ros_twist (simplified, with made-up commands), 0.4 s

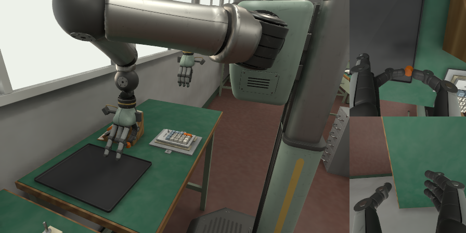R 414 -333 173, 0 0 -100, 1 100 0, 72, tips 0 -45 145, 23 44 147, 0 44 147, -23 44 147. L 443 219 68, 1 9 -100, -1 -100 -9, 12, tips 0 17 129, 23 -86 142, 0 -13 131, -23 -84 143. Base. Camera 51 759 479, 33 -85 -41, -93 -38 3

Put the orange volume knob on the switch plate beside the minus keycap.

right_twist: {linear: {x: 0.001, y: -0.002, z: -0.001}, angular: {x: 0.00, y: 0.00, z: 0.00}}
right_gripper: {position: 0.072}
right_thumb: {thumb_x: 0.000, thumb_y: 0.000, thumb_z: 0.000}
right_index: {index_x: 0.000, index_y: 0.000, index_z: 0.000}
right_middle: {middle_x: 0.000, middle_y: 0.000, middle_z: 0.000}
right_ring: {ring_x: 0.000, ring_y: 0.000, ring_z: 0.000}
left_twist: {linear: {x: -0.116, y: -0.248, z: 0.023}, angular: {x: 0.01, y: -0.01, z: 0.00}}
left_gripper: {position: 0.000}
left_thumb: {thumb_x: 0.000, thumb_y: 0.000, thumb_z: 0.000}
left_index: {index_x: 0.000, index_y: -0.009, index_z: -0.005}
left_middle: {middle_x: 0.000, middle_y: 0.004, middle_z: -0.004}
left_ring: {ring_x: 0.000, ring_y: 0.004, ring_z: 0.002}
cmd_vel: {linear: {x: 0.000, y: 0.000}, angular: {z: 0.000}}
